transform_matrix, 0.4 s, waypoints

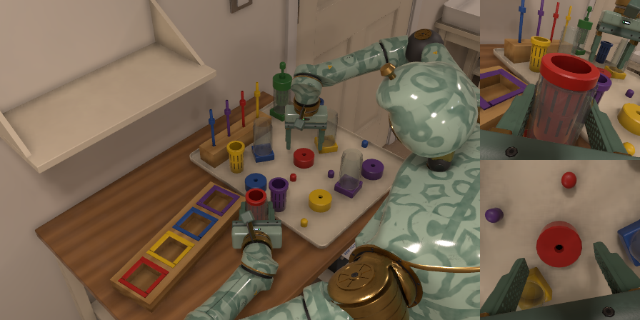R 524 -286 66, 0 0 -100, 84 55 0, 76. L 477 -1 84, 59 -79 -13, -80 -60 0, 54. Base. Camera -66 707 1017, 48 -58 -66, -79 -61 -4
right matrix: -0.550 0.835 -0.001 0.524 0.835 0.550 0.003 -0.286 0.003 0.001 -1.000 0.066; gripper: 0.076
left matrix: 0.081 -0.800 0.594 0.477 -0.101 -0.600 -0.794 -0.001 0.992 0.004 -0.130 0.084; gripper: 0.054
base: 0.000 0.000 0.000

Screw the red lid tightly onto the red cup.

right matrix: -0.543 0.840 0.011 0.523 0.840 0.543 0.003 -0.285 -0.004 0.011 -1.000 0.028
left matrix: 0.083 -0.800 0.594 0.477 -0.102 -0.600 -0.794 -0.001 0.991 0.005 -0.131 0.083; gripper: 0.044
